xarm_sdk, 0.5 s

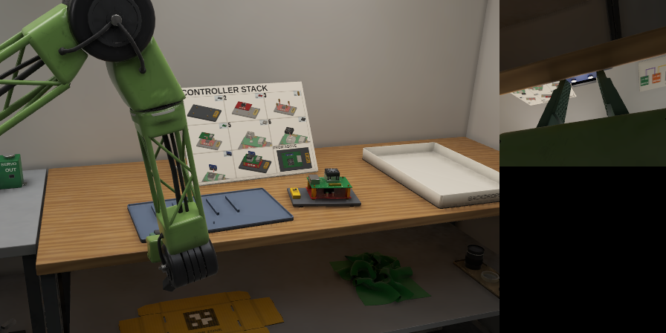R 807 95 834, 25 93 -26, -97 26 0, 45. Base. Camera 310 -920 1402, 55 76 -33, 81 -58 2
arm.set_servo_cartesian([807.2, 94.9, 833.7, 179.5, 75.0, -105.3])
arm.set_gripper_position(369)
base.move(0.0, 0.0, 0.0)

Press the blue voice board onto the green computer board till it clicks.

arm.set_servo_cartesian([807.6, 94.9, 861.4, 179.4, 75.0, -105.4])
arm.set_gripper_position(297)
base.move(0.1, 0.0, 0.0)
